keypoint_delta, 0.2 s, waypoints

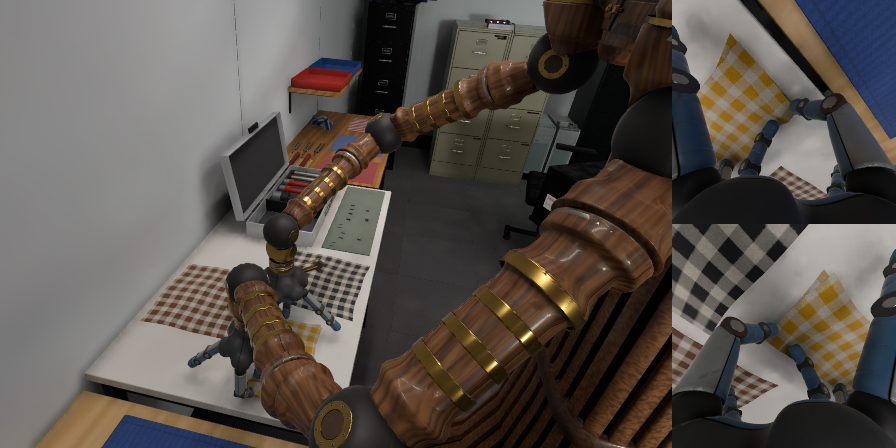R -96 797 782, 0 100 -1, -21 -1 -98, 31, tips 0 -25 179, 146 0 158, 0 25 179, -146 0 158. L -140 796 591, -1 100 -1, -21 -1 -98, 30, tips 0 25 179, 146 0 158, 0 -25 179, -146 0 158. Base. Camera 1640, 3 53 85, 100 -6 0

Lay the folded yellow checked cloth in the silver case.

R500493500500500495501500504t500500500i500500500m500500500r499500500 L500490499502500504500500495t500501500i500500500m500499500r500500500 B500500500
